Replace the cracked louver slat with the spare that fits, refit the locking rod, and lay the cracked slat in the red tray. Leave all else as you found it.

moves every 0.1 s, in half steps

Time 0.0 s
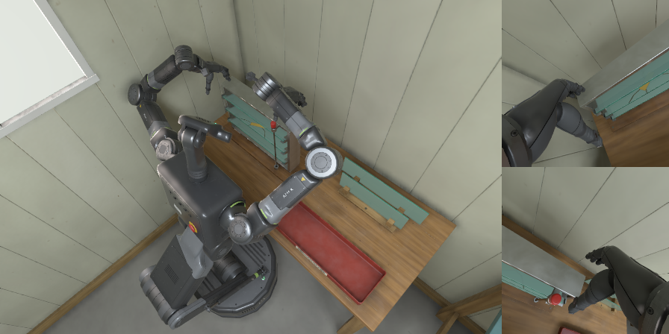C556 R511716459500600500574500567096t515488623i521606624m504606625r487607622l472604602e534689377 L440726513500600500426500433096t515512623i521394624m504394625r487393622l472396602e357722502

R499498496 L499498496
B496499504
B486495513
B472490527
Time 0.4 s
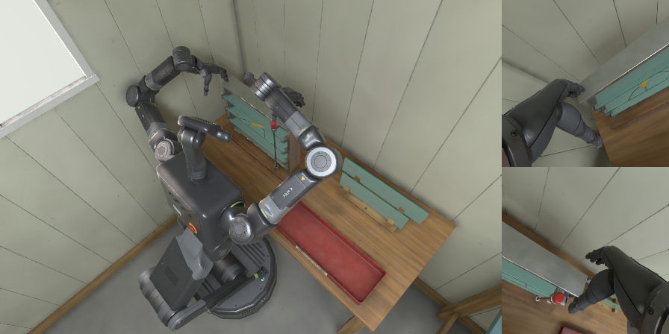C556 R508717459500600499573501569096t515488623i521606624m504606625r487607622l472604602e533689377 L436727511500600499427499431096t515512623i521394624m504394625r487393622l472396602e355722499

L495492490 B459484540
B450480550
R498496493 B443477556
B441477558
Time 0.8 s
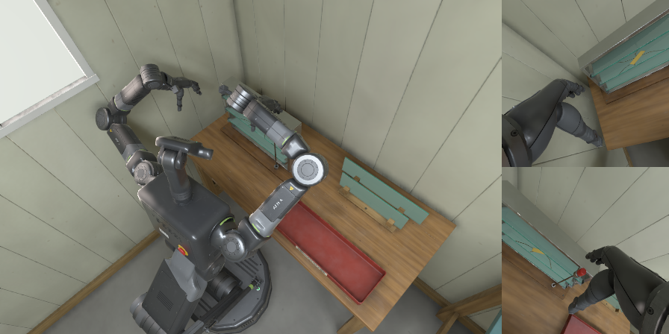C556 R485716448500600500562499579096t515488623i521606624m504606625r487607622l472604602e523688372 L406726489500600500438500422096t515512623i521394624m504394625r487393622l472396602e330722470

B443477556
B448479551
B458483542
B470489531
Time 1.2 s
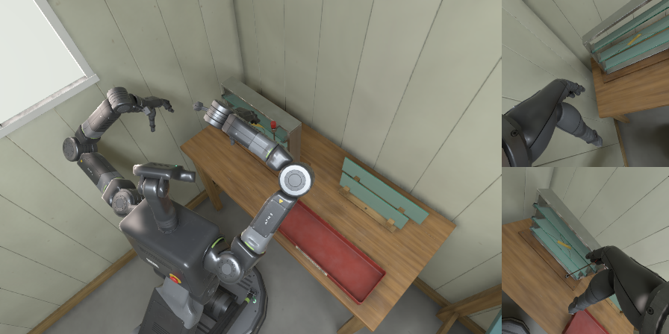C556 R466716436500600501551499586096t515488623i521606624m504606625r487607622l472604602e514689366 L382725466500600500449500414096t515512623i521394624m504394625r487393622l472396602e309722434

B483494518
hold
hold
hold
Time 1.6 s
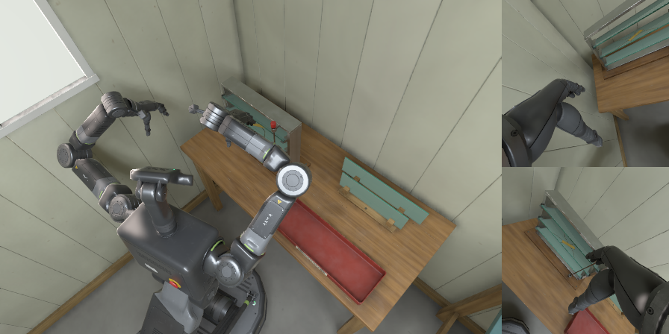C556 R464717436500600500549500587096t515488623i521606624m504606625r487607622l472604602e511689365 L379726464500600499451500413096t515512623i521394624m504394625r487393622l472396602e305722426

hold
hold
hold
hold
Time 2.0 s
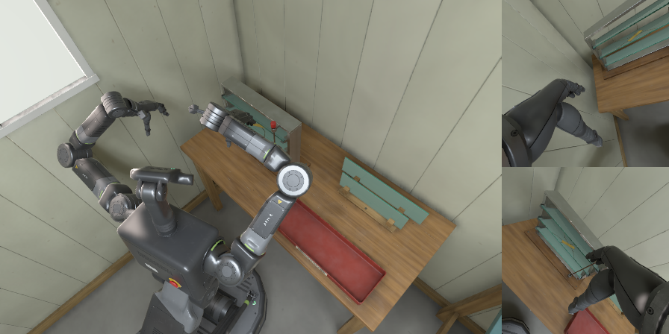C556 R464716435500600500549500587096t515488623i521606624m504606625r487607622l472604602e512689365 L379726463500600500451500413096t515512623i521394624m504394625r487393622l472396602e305722427

hold
hold
hold
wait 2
R497498497501502504500
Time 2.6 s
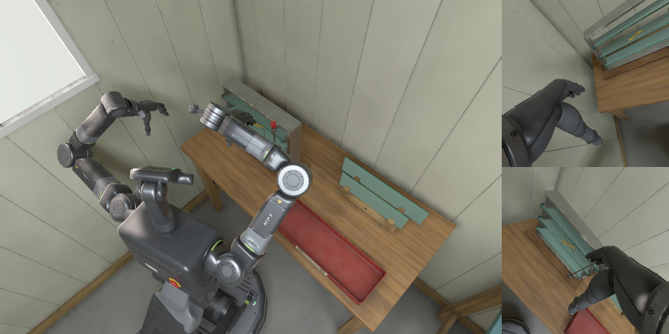C556 R464716436500600500549500587096t515488623i521606624m504606625r487607622l472604602e512689365 L379726464500600500451500413096t515512623i521394624m504394625r487393622l472396602e305722427

R493500496501504509500
R489502496502506513500e502496494
R487502496503508516500e501492490
R482500496504510520500e503494490
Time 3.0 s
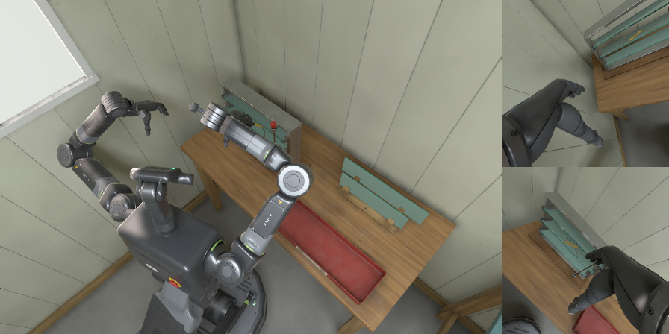C556 R461717436492600502552503585096t515488623i521606624m504606625r487607622l472604602e512688364 L379726464500600500451500413096t515512623i521394624m504394625r487393622l472396602e305722427

R477500495504512527500e505496491
R473500493502516532500e506494489
R471500493503520537500e504492487
R467498491502522540500e505492485
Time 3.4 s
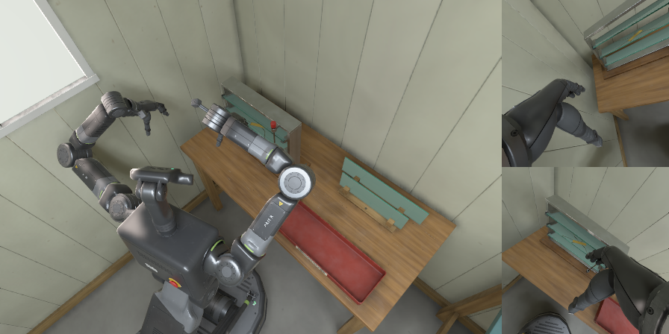C556 R455717435471595506560514579096t515488623i521606624m504606625r487607622l472604602e513687362 L379726464500600500451500413096t515512623i521394624m504394625r487393622l472396602e305722427

R465496491500524544500e507494483
R461494490497528549500e507492483
R462490488495532555500e508492482
R460486487491536560500e509492478
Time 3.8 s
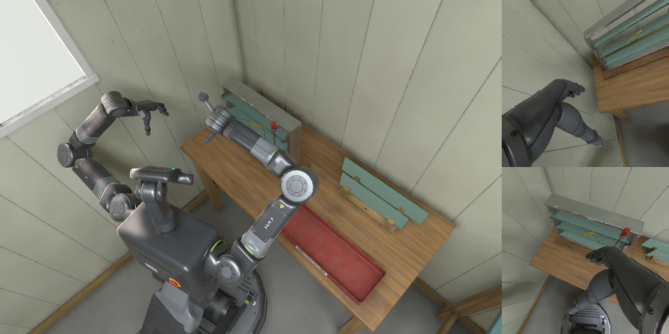C556 R446716434442580513565537566096t515488623i521606624m504606625r487607622l472604602e515685358 L379726464500600500451500413096t515512623i521394624m504394625r487393622l472396602e305722426

R462484488489540561500e507492479
R464478488484544564500e507490477
R466474487480546569500e510492476
R470470488475550572500e511492474
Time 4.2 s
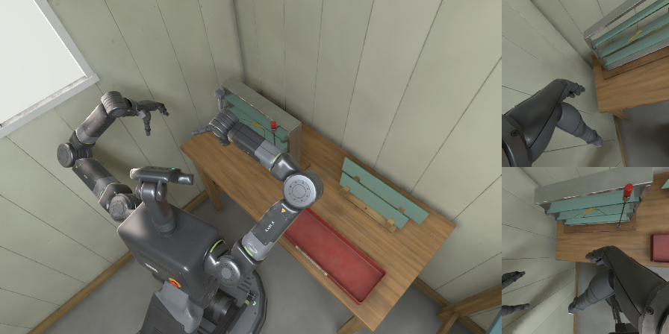C556 R437711433417549528556572541096t515488623i521606624m504606625r487607622l472604602e517684353 L379726464500600500451500413096t515512623i521394624m504394625r487393622l472396602e305722427

R476466490469552576500e511494472
R482462492464554579500e509492471
R487460494461556582500e510494470
R493458496456558585500e510494470
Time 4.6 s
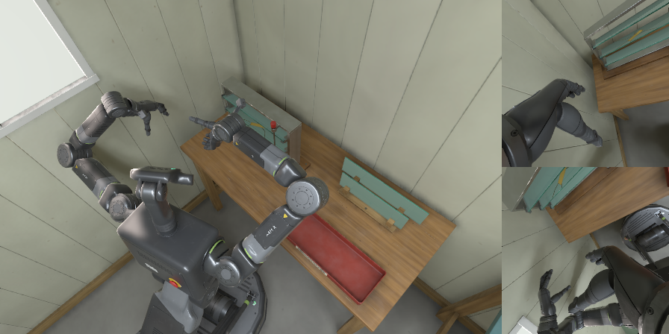C556 R432702432417511554516599505096t515488623i521606624m504606625r487607622l472604602e519682347 L379726464500600500451500413096t515512623i521394624m504394625r487393622l472396602e305722427

R503458499451558587500e510496470
R509458499446556588500e510496470
R516460501443556591500e510496468
R523462501440554594500e510498468
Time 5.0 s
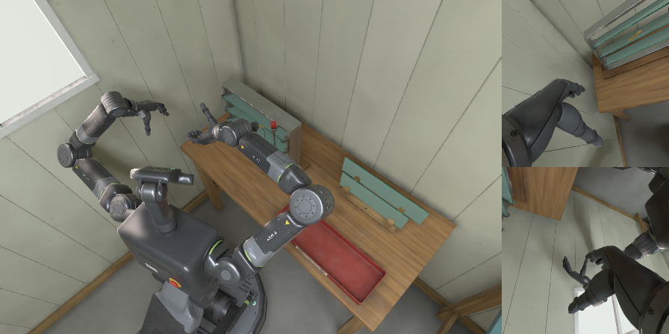C556 R435693434446492584450583475096t515488623i521606624m504606625r487607622l472604602e521681340 L379726464500600500451500413096t515512623i521394624m504394625r487393622l472396602e305722427

R530464504440552596500e510498468
R535466503439548598500
R541468505440546601500
R545474504440544601500
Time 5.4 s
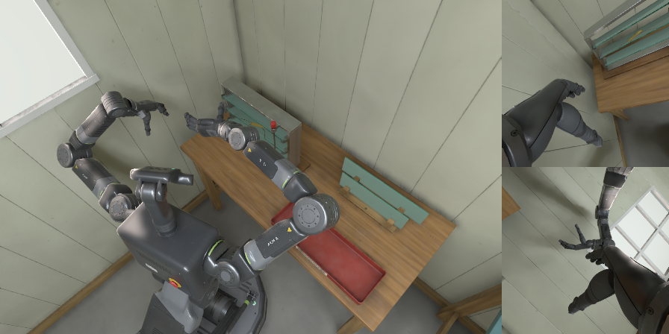C556 R443687436481508598404517480096t515488623i521606624m504606625r487607622l472604602e523681333 L379726464500600500451500413096t515512623i521394624m504394625r487393622l472396602e305722426

R549476503442542601500
R554478503445540604500
R556482503450538604500
R560486503454536603500e509506471
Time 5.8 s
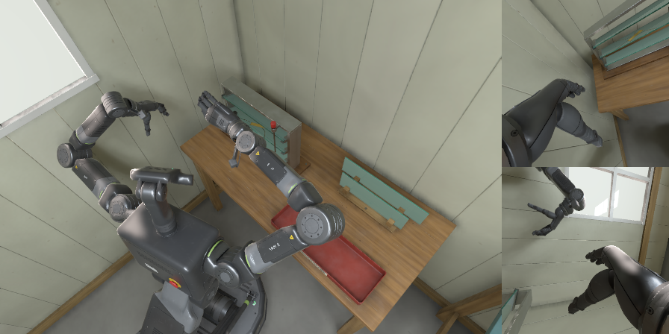C556 R454684437492537592417446515096t515488623i521606624m504606625r487607622l472604602e524681327 L379726464500600500451500413096t515512623i521394624m504394625r487393622l472396602e305722426

R565488502458536604500e506502468
R567492501463534602500e505504470
R570496497466534600500e505504470
R571502496469532595500e505504472
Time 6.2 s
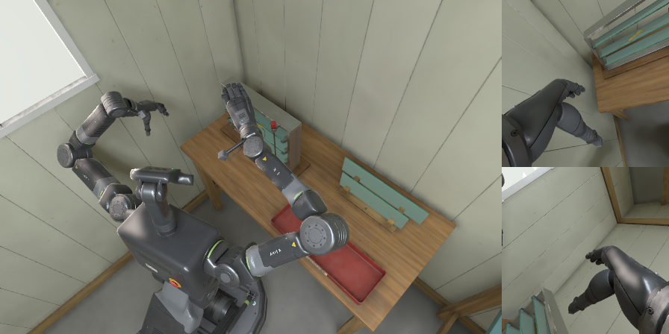C556 R467684437480552583480415549096t515488623i521606624m504606625r487607622l472604602e526682321 L379726464500600500451500413096t515512623i521394624m504394625r487393622l472396602e305722426

R569504495475532591500e504504474
R570510493479532586500e503506478
R568514490482534582500e503504478
R567516488486532575500e502504480
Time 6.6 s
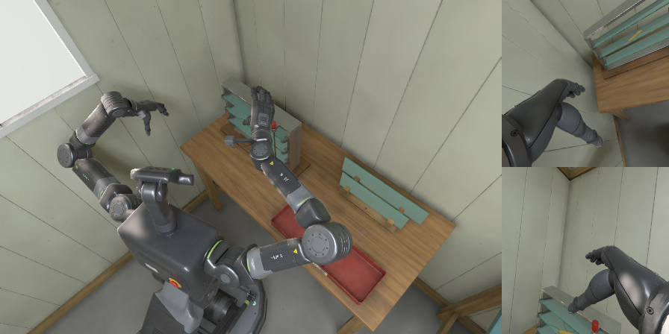C556 R481686436467548581543431558096t515488623i521606624m504606625r487607622l472604602e527684316 L379726464500600500451500413096t515512623i521394624m504394625r487393622l472396602e305722427

R561518486488532570500e502504482
R559520486490530564500e501504484
R553520486492528556500e500502485
R547522484494526551500e502502486
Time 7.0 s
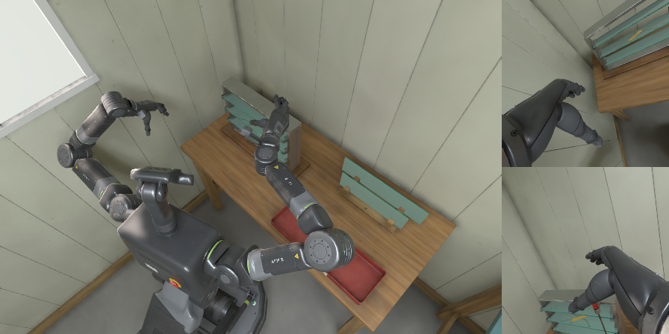C556 R493690434464537586580464549096t515488623i521606624m504606625r487607622l472604602e528685312 L379726464500600500451500413096t515512623i521394624m504394625r487393622l472396602e305722427

R541522484494524544500e502504488
R537518484497520537500e501504490
R530516486496518530500e501502492
R525514487498516525500e501500492
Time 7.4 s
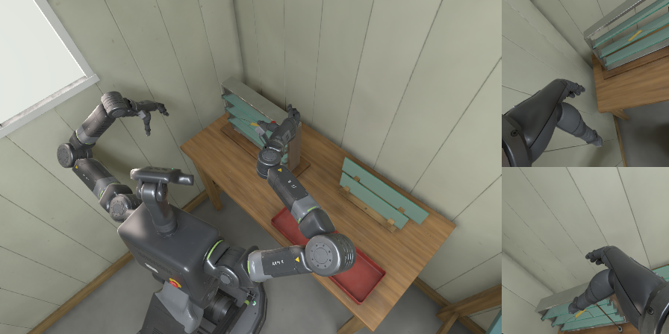C556 R501694431468530590593490536096t515488623i521606624m504606625r487607622l472604602e528686310 L379726464500600500451500413096t515512623i521394624m504394625r487393622l472396602e305722427

R518512489498512518500
R513506492498508512500
R506502496500504506500
hold
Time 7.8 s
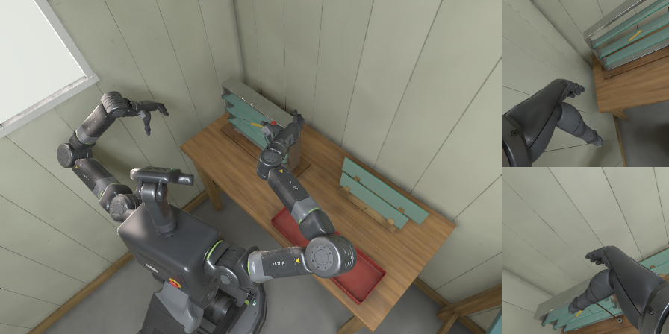C556 R504695430471528592595500530096t515488623i521606624m504606625r487607622l472604602e528686309 L379726463500600500451500413096t515512623i521394624m504394625r487393622l472396602e305722426

hold
R501498498
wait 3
R501498496
R501496496
hold
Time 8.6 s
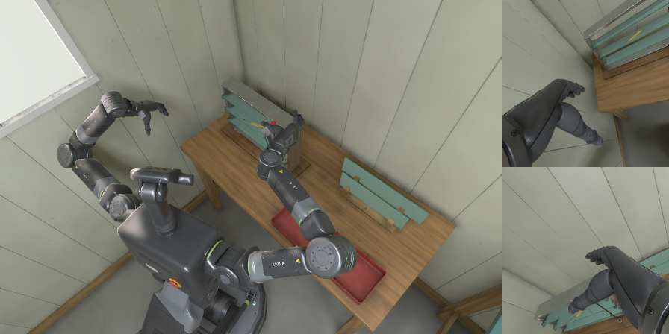C556 R504695430471527592595500530096t515488623i521606624m504606625r487607622l472604602e528686309 L379726464500600500451500413096t515512623i521394624m504394625r487393622l472396602e305722426

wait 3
Rr500497501
Ri501500500m501500500r500476499l501488505
Ri502500500m502500500r501442481l504457504
Rr502439455l507437481
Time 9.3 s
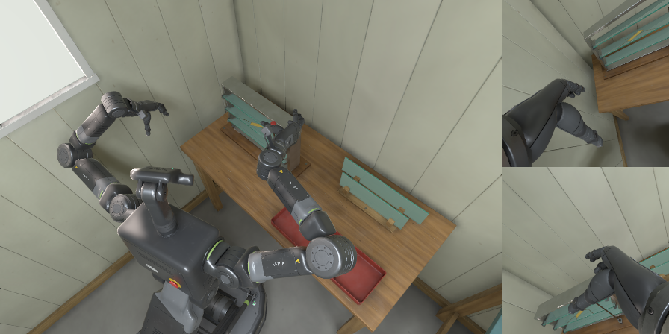C556 R504695430471527592595499530096t515488623i522605624m505606625r487565615l474577609e528686309 L379726464500600500451500413096t515512623i521394624m504394625r487393622l472396602e305722426

Ri502500500r503460449l506449455
Rl503476457
hold
Rl500500494
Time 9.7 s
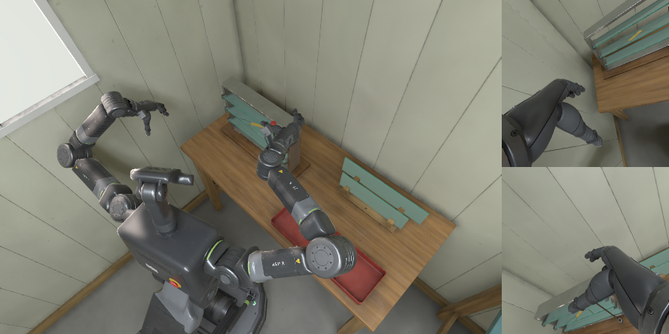C556 R504695430471527592595499530096t515488623i524605624m506606625r490540570l478539563e528686309 L379726463500600500451500413096t515512623i521394624m504394625r487393622l472396602e305722426

R501500498t500503501i500493501m500496500r500500496l500500496 L504500499t500497501i500503501m500504500r500504500l500503502
R501502498t500509501i500488501m500491500 L515504500505500497500t500491501i500509501m500509500r500510500l500507504
R502506501499498502500t500511501i500486501m500488500e509512505 L530510505509502492500t500488501i500511501m500512500r500512500l500509505
R502510501t500511500i500488500m500488500e513518506 L549516510515504486500t500489500i500512500m500512500r500512500l501509504
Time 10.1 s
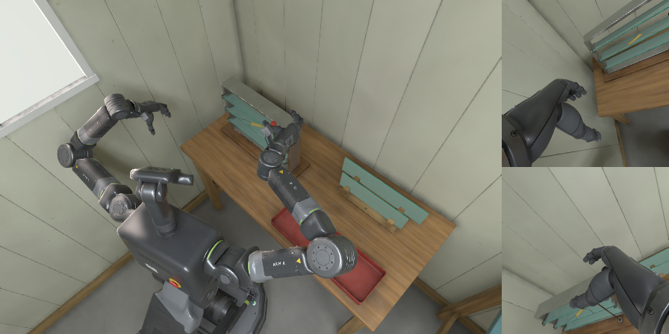C556 R504696430470527591595500531082t515497624i524592626m506596625r490540566l478539560e529687309 L383728465504600504450505413083t515502624i521405626m504404625r488404622l472403606e305723427

R503514503t500511500i500489500m500488500e514518509 L567522513521504481500t500489500i500511500m500512500r500512500l501510504
R501516503500498500500t500513500i500489500m500488500e513518511 L583530516524504478500t500488500i500511500m500512500r500512500l500509502
R501518504t500514500i500489500m500488500e513518511 L588534520527506475500t500486500i500512500m500512500r500512500l500510501
R501524504500496500500t500512500i500488500m501488500e513522511 L591536519528508473500t500488500i500511500m500512500r500512500l500512500
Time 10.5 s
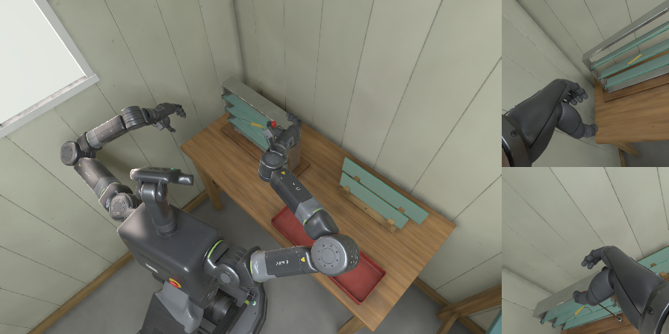C556 R504700431469528591595500532053t515512624i524579626m506582625r490540566l478539560e532691311 L401734469519596520450528418054t515488624i521419626m504418625r488418622l473416609e306724428

R500528506t500511500i500490500m501488500e515524513 L591538517528508473500t500489500i500512500m500512500r500512500l500511500
R500528506t500510500i500494500m500493500e518530516 L589536516528508473500t500491500i500512500m500512500r500512500l500512500
R499532508500498500500t500502500i500497500m500495500e519534519 L586538515529508474500t500491500i500506500m500505500r500505500l500505500
R499536510t500503500m500497500e520536521 L582540514529510474500t500498500i500505500m500505500r500504500l500505500
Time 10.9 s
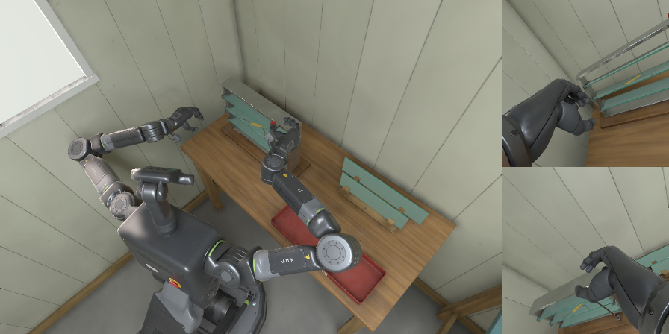C556 R504707433468528590594500533035t515521624i524571626m506572625r490540566l478539560e535697314 L419742473537585537452552429031t515477624i521430626m504430625r488430622l472428609e311727433

R499538510t500500499i500498500m500499500e519534521 L578538513528510473500t500497500r500502500
R497540510t500507499i500496499m500497499r500501499l501501498e518536523 L576538512528512473500t500499500m500501500
R497540510t500502500i500500499m500499500r500501500l501500500e515536524 L574540511528512473500t500492498i500505499m500502499
R497536510t500504500i500498500m500497500l501500499e514536523 L572540511528512473500t500498500i500501500m500501500
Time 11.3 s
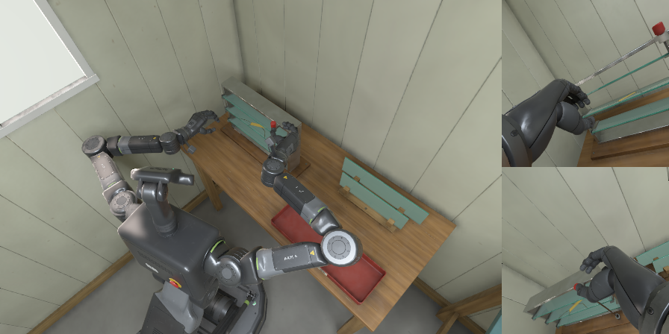C556 R503715435468528590594500534029t515525624i524568625m506570625r490541566l479539559e539704319 L436750476555569547458572444024t515473624i521434625m504432625r488432622l472430609e318734440

R498532508t500499501i500503501m500501501r500500501l500500501e510532522 L569540508528512473500
R498528508500502500500i500501500e510530522 L565538506529512476500i500498500
R496524505m500501500e505526523 L563536506529514476500
R496522505502504501500 L561538505527514475500
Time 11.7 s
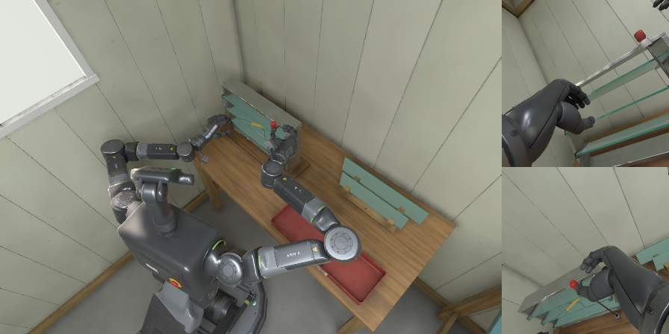C556 R503721437469528591595500532031t515524625i524569625m506570626r490541566l479539560e541710323 L450758478570549552468587463026t515474624i521433625m504433625r488432622l472430609e328748444

R497520503 L559540504527514475500
R497514503501502498500e504518514 L553534505524512478500
R497512503e504520514 L545530504521510481500
R497508501500502500500e503514511 L533518502517508487500
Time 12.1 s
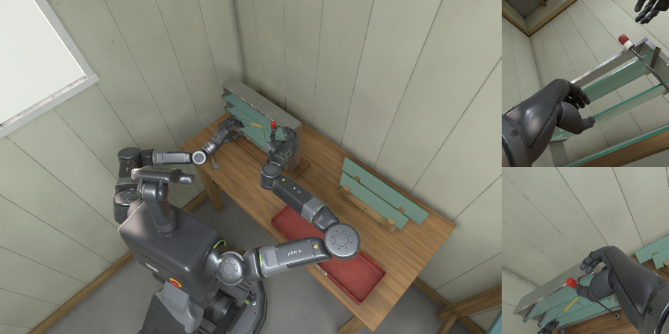C556 R503725438470528591595500531031t515524625i524569625m506570625r490541566l479539560e541714326 L461765480580530552479595479026t515474624i521433625m504433625r488432622l472430609e339763445

R498504499e501512511 L521510500511506491500
hold
L501498498
L499500497
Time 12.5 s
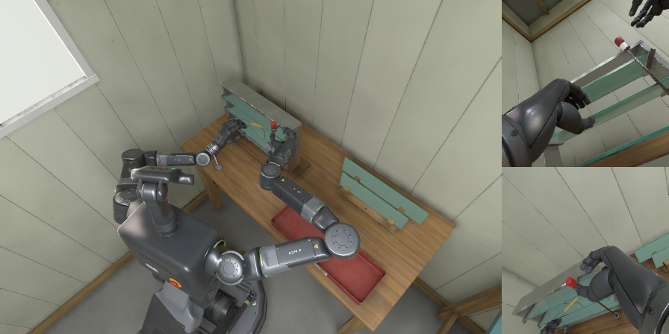C556 R503725438471527592595500530031t515524625i524569625m506570625r490541566l479539560e542715327 L463765480582526551481597482026t515474624i521433625m504433625r488432622l472430609e342765445

hold
hold
R498498499
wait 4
L499496497
R496498499 L497494497
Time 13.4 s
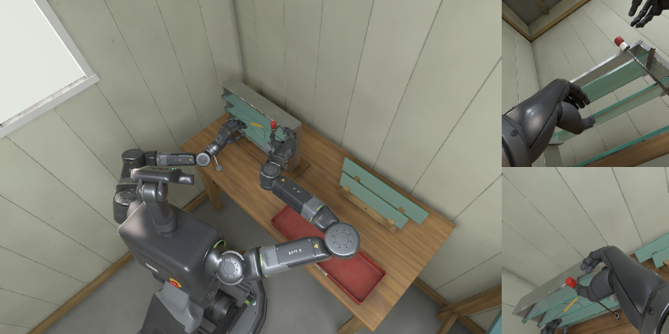C556 R503725438471527592595500530031t515524625i524569625m506570625r490541566l479539560e542715327 L463765480582526551481596482026t515474624i521433625m504433625r488432622l472430609e342765445

hold
hold
hold
R495500509 L513502506
R491504520e498510531 L527506515
